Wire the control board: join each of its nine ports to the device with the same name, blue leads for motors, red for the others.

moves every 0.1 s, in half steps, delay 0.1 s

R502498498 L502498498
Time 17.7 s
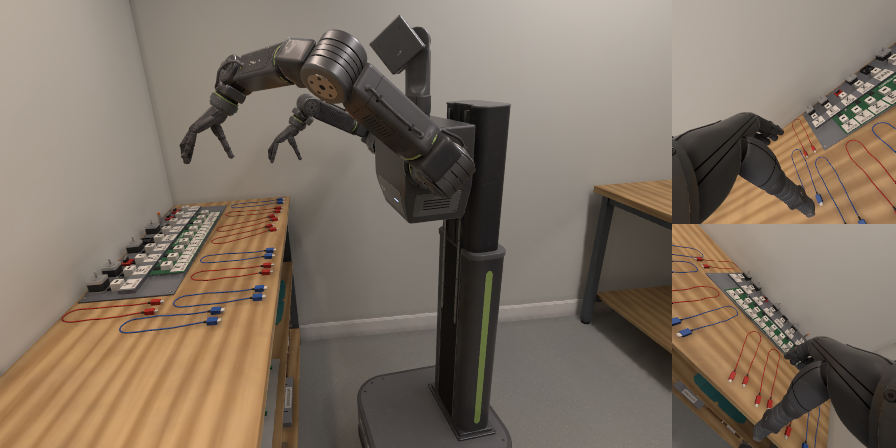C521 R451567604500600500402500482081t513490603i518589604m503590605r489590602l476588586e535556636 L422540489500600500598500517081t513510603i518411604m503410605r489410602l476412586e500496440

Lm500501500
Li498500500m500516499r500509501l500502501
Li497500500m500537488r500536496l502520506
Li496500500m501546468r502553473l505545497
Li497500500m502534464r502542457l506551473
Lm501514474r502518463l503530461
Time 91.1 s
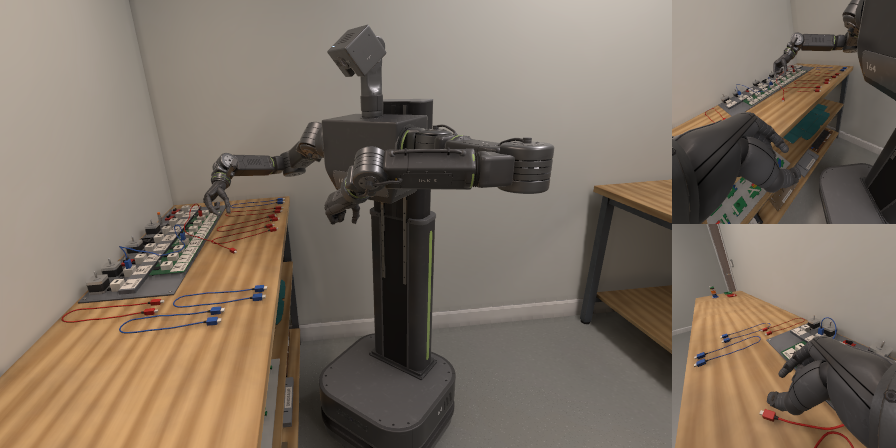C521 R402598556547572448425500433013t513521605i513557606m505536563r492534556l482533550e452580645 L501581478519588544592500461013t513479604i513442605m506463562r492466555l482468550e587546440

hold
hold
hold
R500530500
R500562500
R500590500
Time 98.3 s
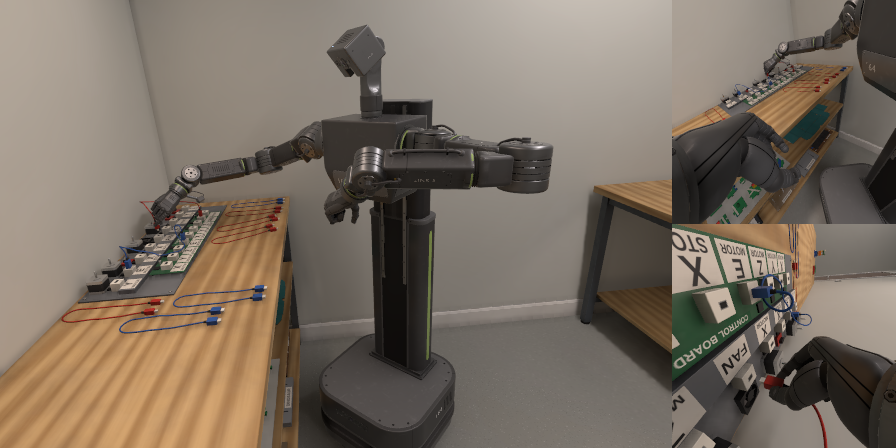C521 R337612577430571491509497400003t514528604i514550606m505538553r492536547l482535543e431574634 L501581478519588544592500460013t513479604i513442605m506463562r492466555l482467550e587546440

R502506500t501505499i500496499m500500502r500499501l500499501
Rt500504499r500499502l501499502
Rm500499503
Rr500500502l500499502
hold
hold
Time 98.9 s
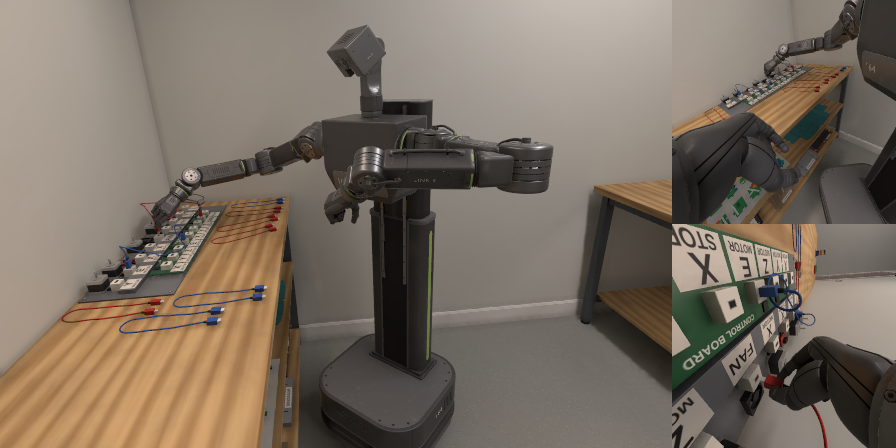C521 R337613577430571492509497400004t514528604i513551606m505537556r492535550l482534545e431575633 L501581478519588544592500460013t513479604i513442605m506463562r492466555l482467550e587546440

hold
R504496501
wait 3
R503498496501500504500
R501502494503500509500
R501506494
R502510498
R502510500
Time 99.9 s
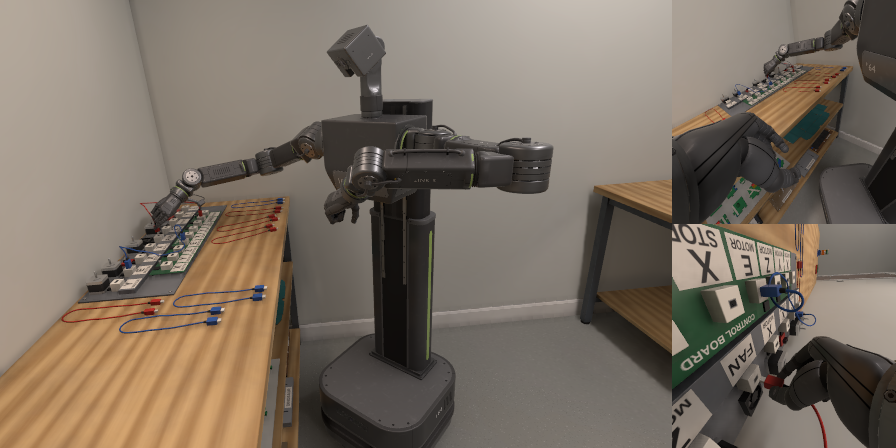C521 R337614576428569492509498400003t514528604i513551606m505536556r492535550l482533546e431576633 L501581478519588544592500460013t513479604i513442605m506463562r492466555l482467550e587546440

R502508500
R502506502500490502500
R504504503500482500500
R504502503500492500500
R502502498500510500500
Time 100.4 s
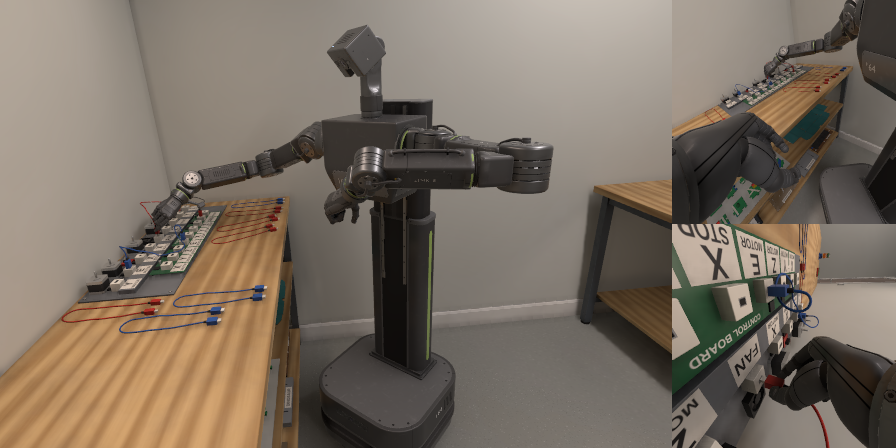C521 R337615576428569490512498401003t514528604i513551606m505536556r492535550l482533546e431577632 L501581478519588544592500460013t513479604i513442605m506463562r492466555l482467550e587546440

R503502496500526500500
R503502496500530500500t500505499i501493498e499466516
R502500498500514500500t500506498i501492497
R502500498500498500500t501507498i501491497m500501499r499500499l501501499
R502500500500490502500t502509498i502491497m500501498r499500498
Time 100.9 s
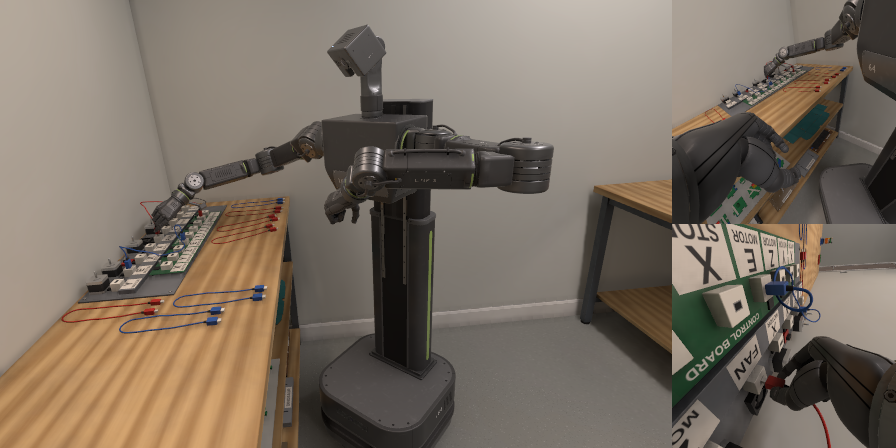C521 R337616576427569498502498400003t512528604i513550606m505536556r492535550l482533546e431574634 L501581478519588544592500460013t513479604i513442605m506463562r492466555l482467550e587546440

Rt501505499i501494498l500501499
Rt501506498i501493498r500500499
R502500500500498500500t502508498i501492498
Rt502509497i502491497m500500499l500500499
Rt502510497i502490496r500501499
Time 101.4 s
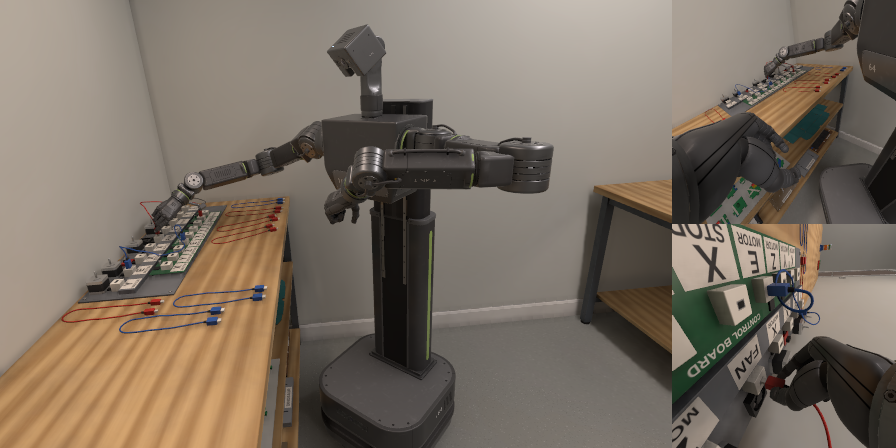C521 R337616576427568494506498400004t512528604i513550606m506537554r491535549l482535544e432575634 L501581478519588544592500460013t513479604i513442605m506463562r492466555l482467550e587545440

Rm500500499
Rm500500499r500501499
hold
R502500500498502500500t503515495i502485495
R502500502496504501500t504526489i504475488m500500501r500499500
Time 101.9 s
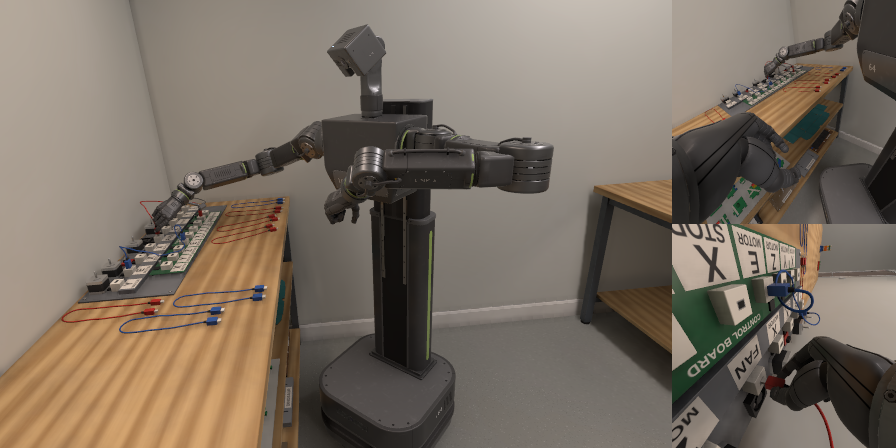C521 R337616576427568494507498400003t513528604i514550605m506538553r491536548l481535543e431575633 L501581478519588544592500460013t513479604i513442605m506463562r492466555l482467550e587545440

R504500503493506503500t506533483i507469482
R504502503491506503500m500501500
R504504503491506503500i507469481m500500499r500501499
R502506502492508501500
R500506502492508499500
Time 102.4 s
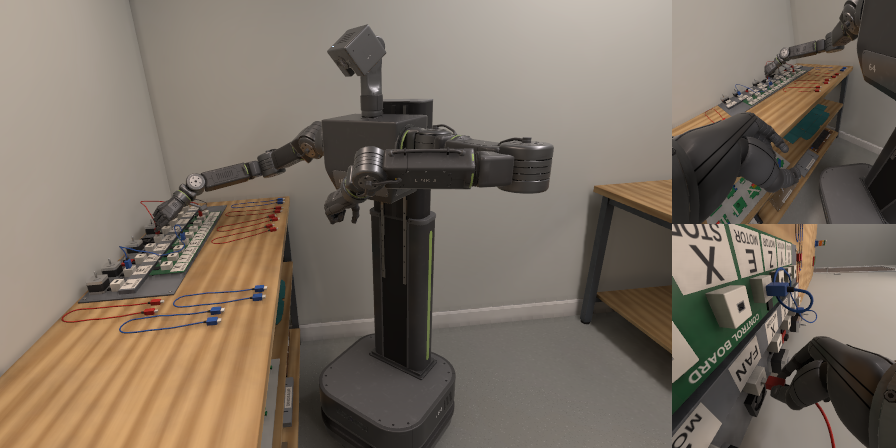C521 R337616576426567494503494400002t512529604i513549605m506538553r492536547l481535543e433577634 L501581478519588544592500460013t513479604i513442605m506463562r492466555l482467550e587545440

R500508502492508499500
R500508502494506499500
hold
hold
hold
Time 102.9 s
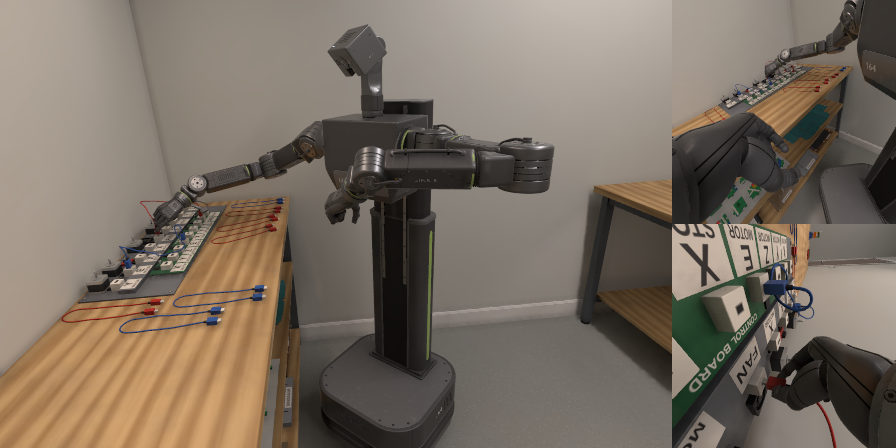C521 R337616576426567494499490401002t511530604i513549605m506538553r492536547l481535543e434579634 L501581478519588544592500460013t513479604i513442605m506463562r492466555l482468550e587545440

hold
hold
R502506502
R502506502500502502500
R502508502
R502510502498502502500
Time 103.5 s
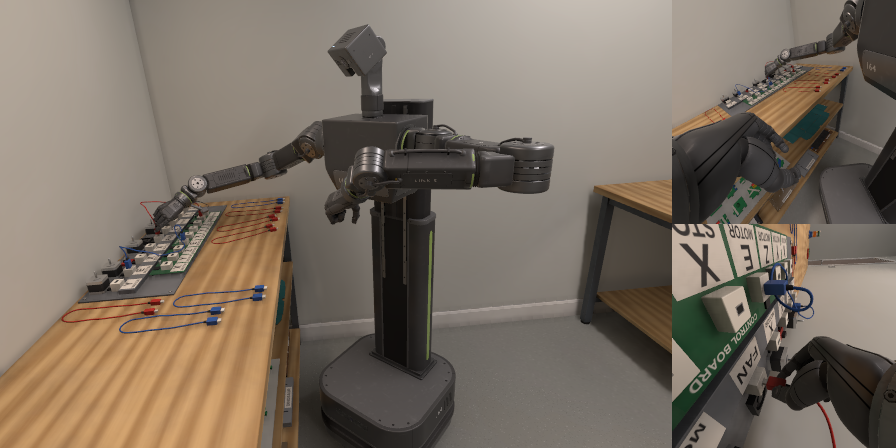C521 R337616576425566494498489401001t511530604i513549605m506538553r492536547l481535543e434579634 L501581478519588544592500460013t513479604i513442605m506463562r492466555l482467550e587546440

R502512502496502499500t509532483l500501499
R500512502496504499500
R499514504
R499516504496504497500
R499518504
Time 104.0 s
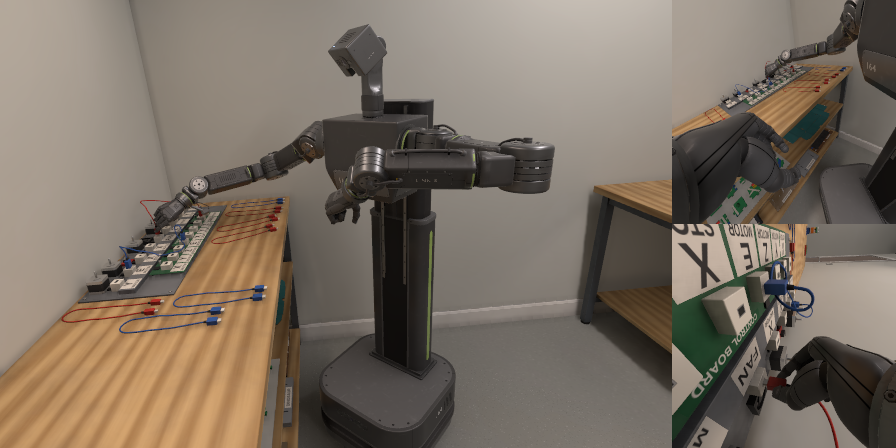C521 R337617576425566494496487401001t510530604i513549605m506538553r492537547l481536542e435580634 L502581478519588544592500460013t513479604i513442605m506463562r492466555l482467550e587545440

R499518504496504497500e500502500
R497518504t511531483
R497518504
hold
hold
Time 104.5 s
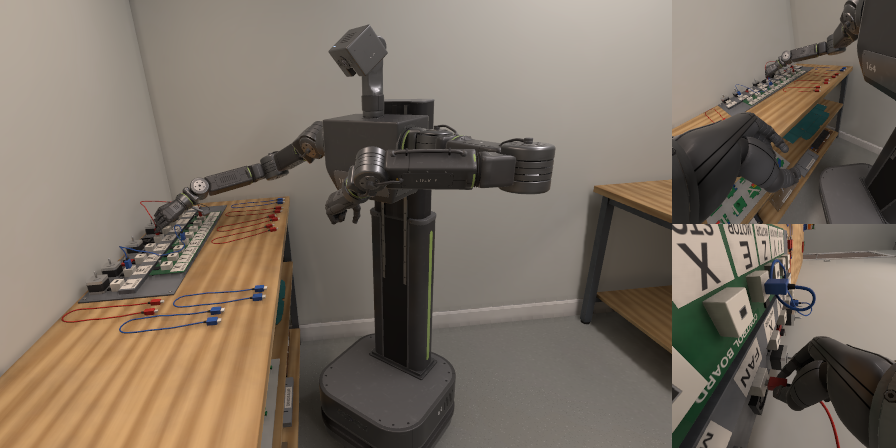C521 R337617576425566494495485401001t510530603i513550605m506538553r492537547l481536542e435580634 L502581478519588544592500460013t513479604i513442605m506463562r492466555l482468550e587546440

Rt512531483i506469482
Rt514531483
Rt515530483
Rt516530483
Rt516530483
R500518502
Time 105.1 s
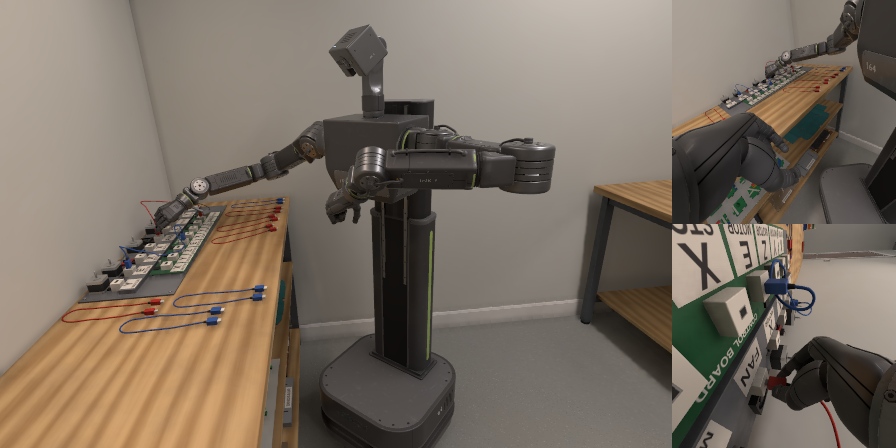C521 R337617577425566494495485401001t512530604i514550605m506538553r492537547l481536542e435580634 L502581478519588544592500460013t513479604i513442605m506463562r492466555l482467550e587546440

hold
hold
hold
R498518502505496497500
R498518502507494495500
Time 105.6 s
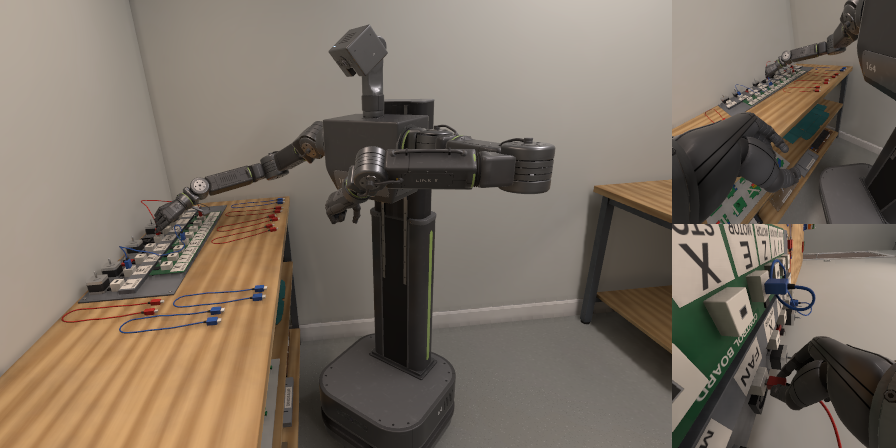C521 R337617577425566494495485401001t513530604i514550605m506538553r492537547l481536542e435580634 L502581478519588544592500460013t513479604i513442605m506463562r492466555l482467550e587546440

R498520502
R498520502505498495500
R498522502
R498522502
hold
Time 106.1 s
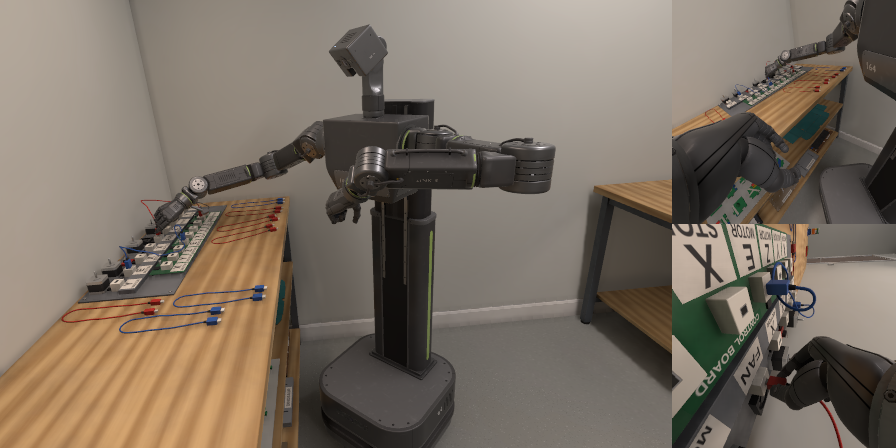C521 R337617577426567494497488401001t514530604i514550605m506538553r492537547l481536542e434579634 L502581478519588544592500460013t513479604i513442605m506463562r492466555l482467550e587546440

R498522502
hold
hold
R498518502t505517493i503483493
R498516502t499500500i500499500
R497512504t500499500i499501500
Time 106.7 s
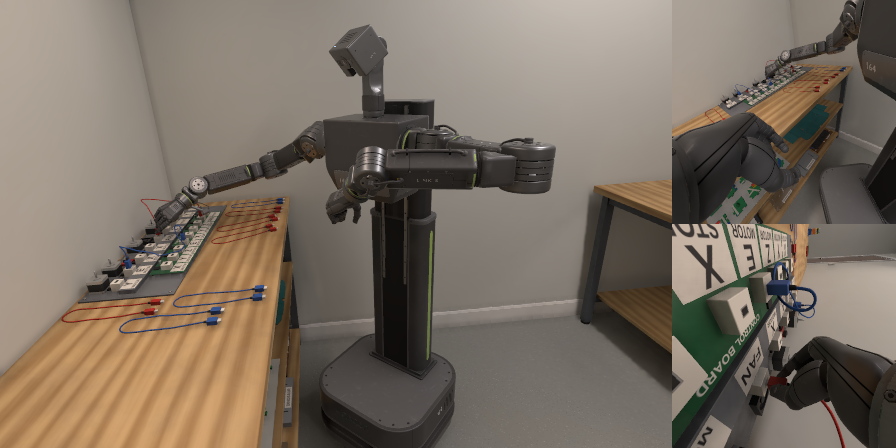C521 R337618576426567494497489401002t513530604i514550605m506538553r492537547l481536542e434579634 L502581478519588544592500460013t513479604i513442605m506463562r492466555l482467550e587546440

R495502503502500498500t502498500i498501499
R500478502512498498500t502498500i499501500
R505460497521498497500t501498500i500502500
R505454495521502495500t500495500i500505500m500499504r500498502l500500502
R505460493513508496500i500504500r500499503l500499503
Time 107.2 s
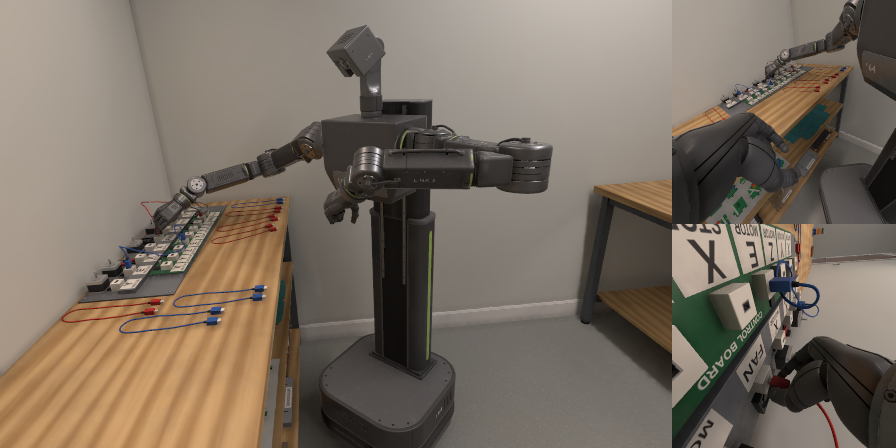C521 R337616577427569499498496400007t514526604i513554606m506537553r492536547l481536543e432572635 L501581478519588544592500460013t513479604i513442605m506463562r492466555l482467550e587546440

R503472494506508499500t499497500i499502500m500500505r500498506l501498505
R503482496502508500500m500500505r500500504l501499503
Rm500500502r500500502l501498503
Rm500500502r500500502l501499503
Rm500500502
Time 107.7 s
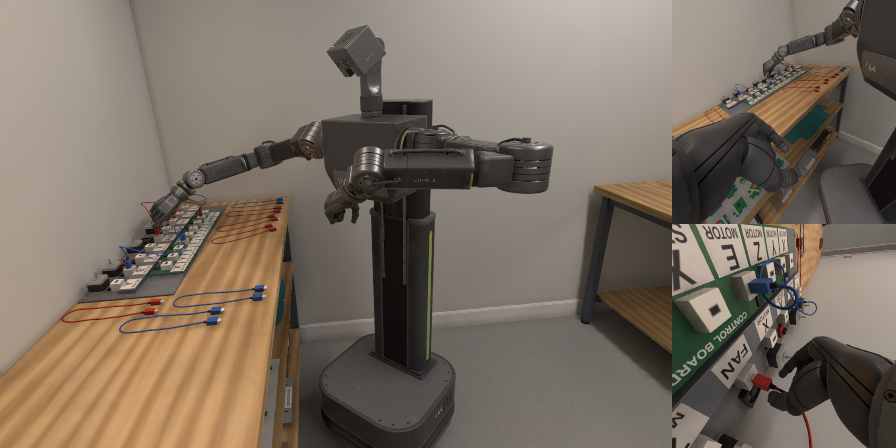C521 R337612576428569505493500400012t513522604i513557605m506537559r492535552l482533548e431568636 L501581478519588544592500460013t513479604i513442605m506463562r492466555l482467550e587546440

Rr500500502
Rm500500502r500500501
hold
Rr500499501
hold
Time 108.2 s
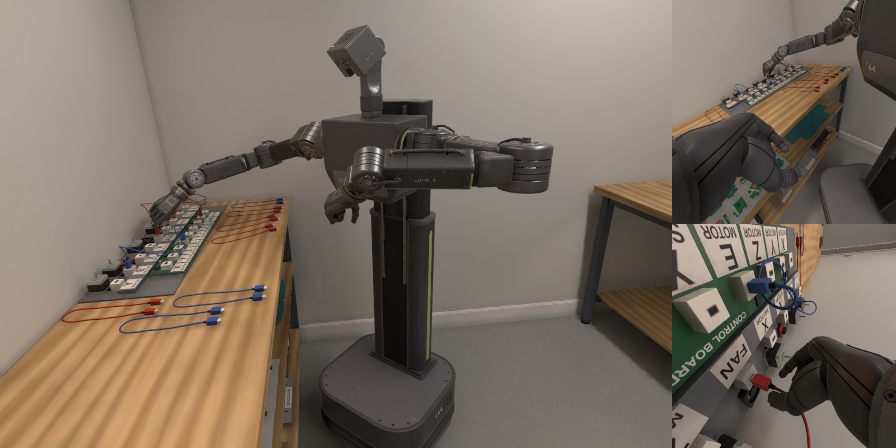C521 R337612576428569505493500400012t513522604i512557605m506536562r492534555l482533550e431568636 L501581478519588544592500460013t513479604i513442605m506463562r492466555l482467550e587546440

Rt500503501i500495500
R498500502t500504501
R493502503t500504500i501494500
Rt500506500i501494500
Rt500506500i501494500
Rt500505500i501494500
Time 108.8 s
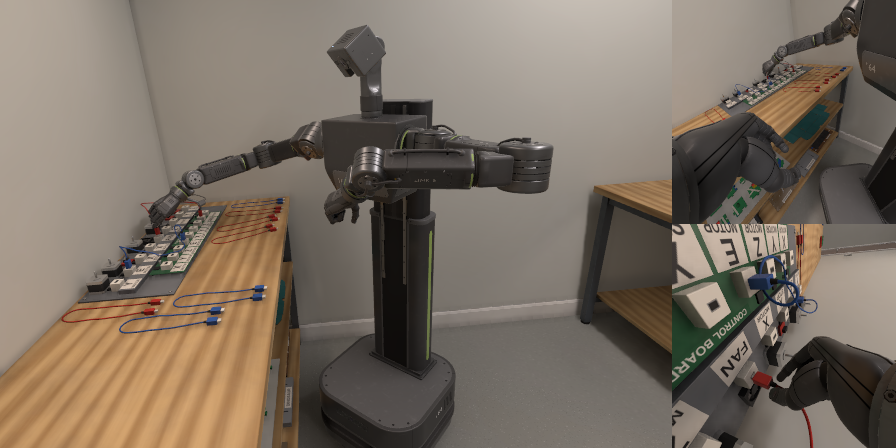C521 R336612576428569505493500400001t513529605i514548606m506536562r492534556l482533550e430568635 L501581478519588544592500460013t513479604i513442605m506463562r492466555l482467550e587546440

Rt500506500i501494500
Rt500503500i501494499
Rt500506498i500493498
R502502500t501512496i501489496m500500498r500500498l500500498e498492500
R504502501500502500500t501514495i502487495m500500497
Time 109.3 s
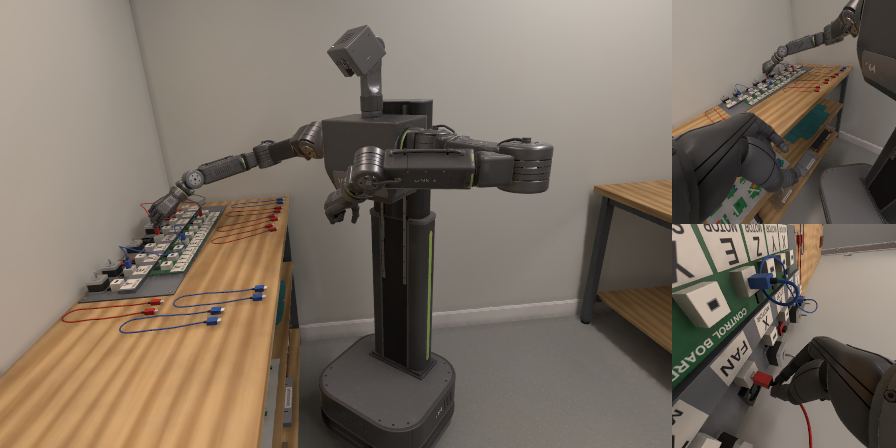C521 R336612576428569505493500400000t512531605i514544606m506536562r492534555l482533550e430568635 L501581478519588544592500460013t513479604i513442605m506463562r492466555l482467550e587546440

R506504499500504500500r500500497
R506506499500506500500t502514496m500500497l501500498
R507508497500508500500i503486495r500500498
R506508499500508500500m500500497r500500498l501500498
R506508499r500500498l500500498
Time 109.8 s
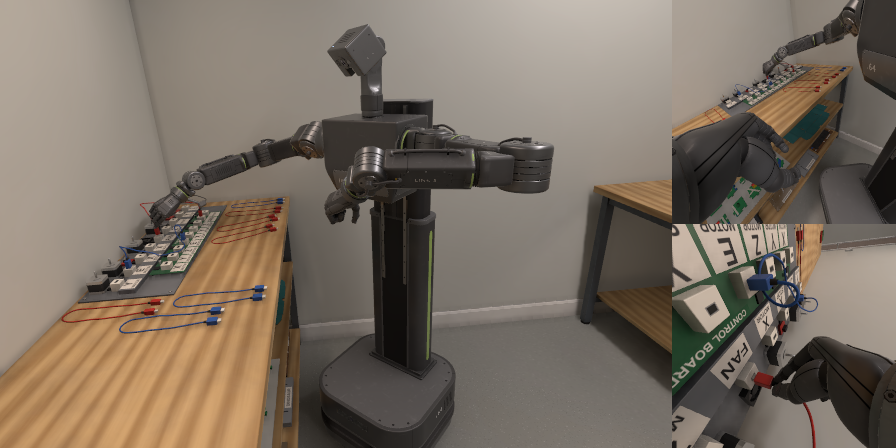C521 R337612576428569507489499401000t511532605i518544606m506537558r492533552l483533547e430567635 L501581478519588544592500460013t513479604i513442605m506463562r492466555l482467550e587545440

Rt502511496i496490496m500500497r500500498l500500498
R501512504500502498500
hold
Rt505512497m500501500r500501500l500501500
hold
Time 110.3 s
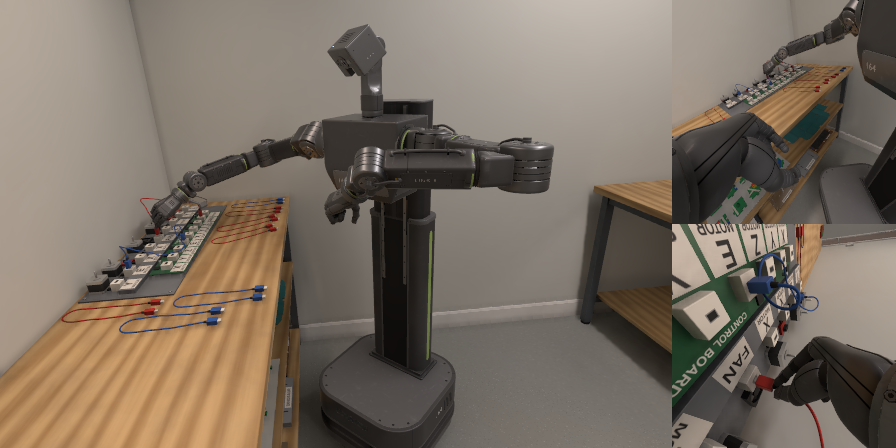C521 R337613576429569509487499401000t507531605i514542605m506537554r492534550l482533545e430567636 L501581478519588544592500460013t513479604i513442605m506463562r492466555l482467550e587545440

hold
hold
hold
hold
R502508502
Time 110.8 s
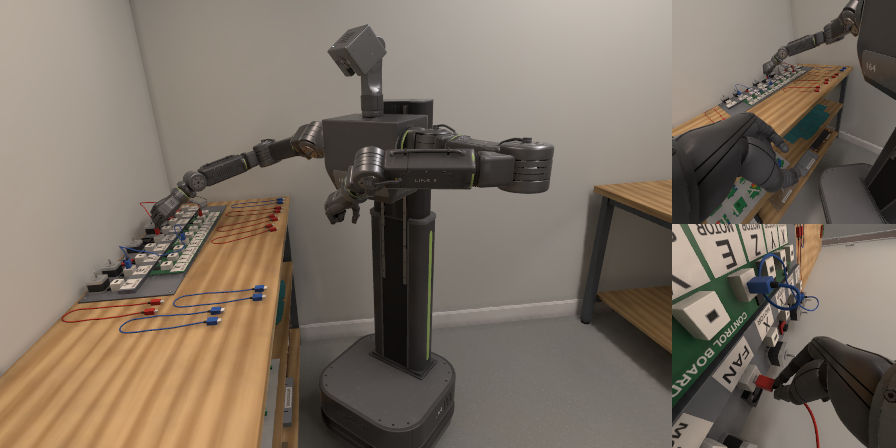C521 R337613576429569509487499401000t507531605i514542605m506537555r492534550l482534545e430567636 L501581478519588544592500460013t513479604i513442605m506463562r492466555l482467550e587545440

R502510502
R502512502
R502516502
R501518504
R499520504
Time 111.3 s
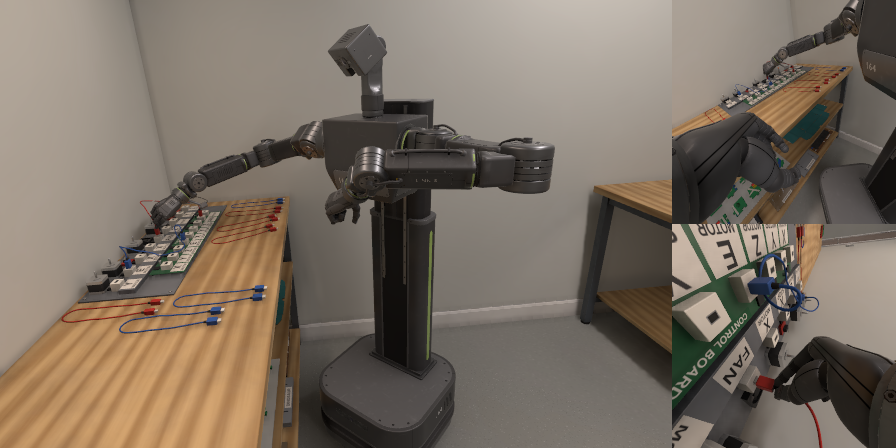C521 R337613575428569509487499401000t507531605i514542605m506537555r492534550l482534545e430567635 L502581478519588544592500460013t513479604i513442605m506463562r492466555l482467550e587545440

R499522506
R499524508
R499526508
R498528510
hold
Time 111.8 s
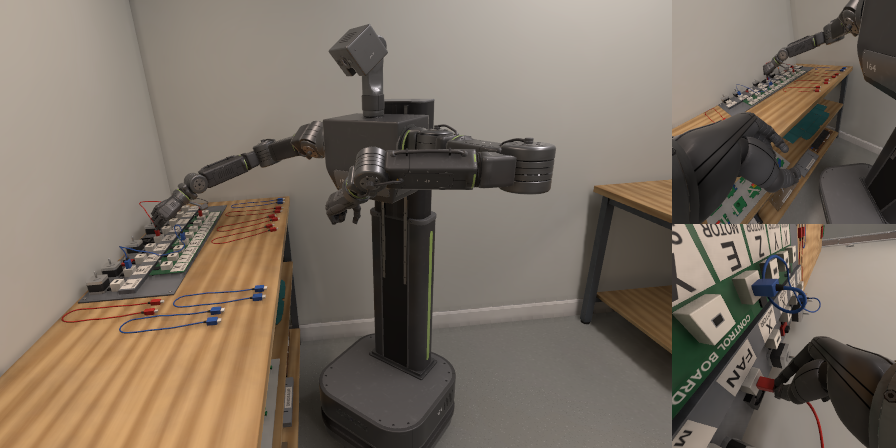C521 R338615575428569509487499401000t507532605i514542605m506537555r492534550l482534545e430567635 L502581477519588544592500460013t513479604i513442605m506463562r492466555l482467550e587545440

R497522508
hold
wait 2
R497518508
R497514508
R497510506
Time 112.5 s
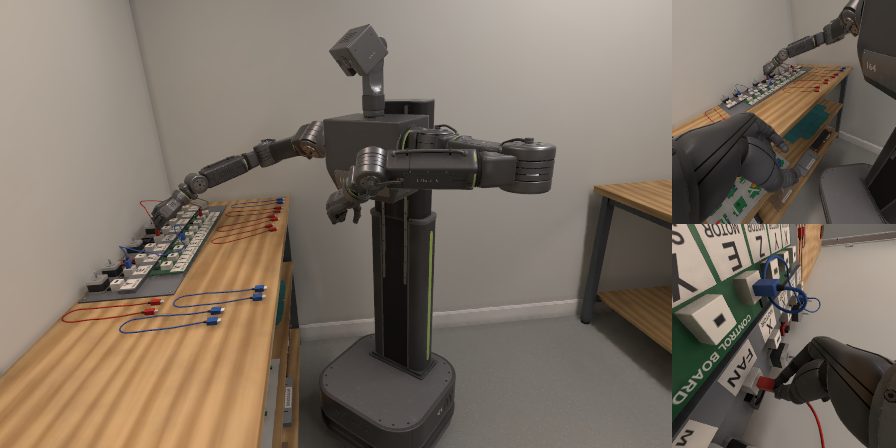C521 R338615575428569509487499401000t507532605i514542605m506537555r492534550l482534545e430567635 L502581477519588544592500460013t513479604i513442605m506463562r492466555l482468550e587545440

R497506506
R499502506
R499500504
R499496504
R501494504
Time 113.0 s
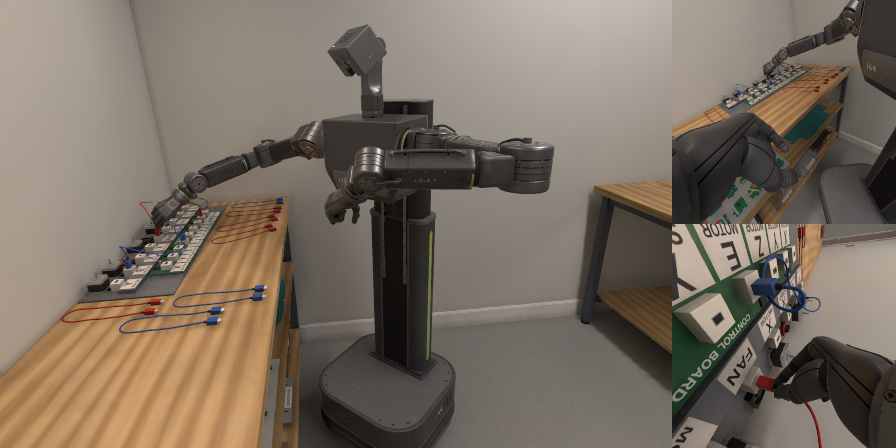C521 R338614576429569509487499401000t508532605i514542605m506537555r492534550l482534545e430567636 L501581478519588544592500460013t513479604i513442605m506463562r492466555l482468550e587545440

R501494504
hold
hold
R500496502
hold
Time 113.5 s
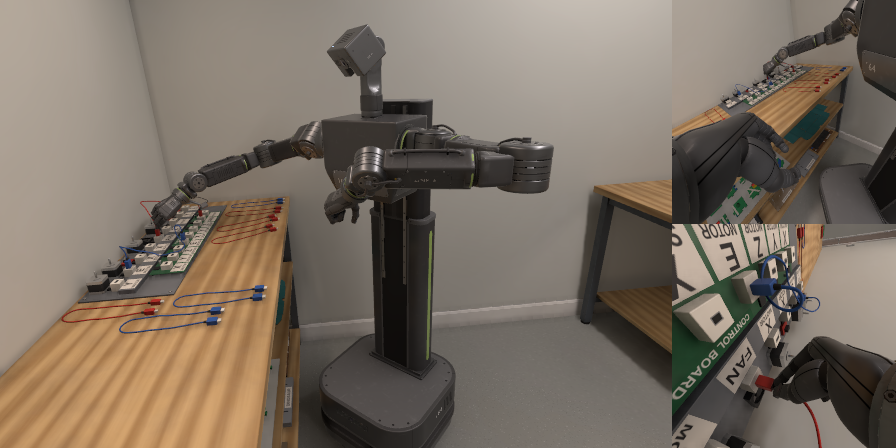C521 R338614576429570509487500401000t509532605i514542605m506537555r492534550l482534545e430568636 L501581478519588544592500460013t513479604i513442605m506463562r492466555l482467550e587545440

hold
Rt504510497i501493497m500499502r499501500l500500501 L474508487493504503500
Rt504502499i500502500m500499504r500500502 L444516472488508508500
R502498500t502492499i498514501m499499506l501498503 L412524457482514513500
R504496499t502488500i498520502m499500505r500499505 L393528448477516514500
